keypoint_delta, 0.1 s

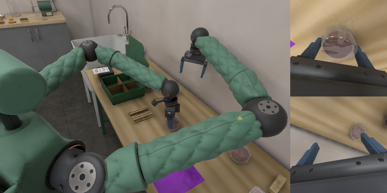R 282 477 850, 0 100 0, -91 0 42, 110. L 167 666 648, 17 98 -5, 28 0 96, 83. Base. Camera 702, 2 61 79, 100 -3 0

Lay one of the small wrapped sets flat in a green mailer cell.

R500500500 L491463507500499494503500506 B500500500
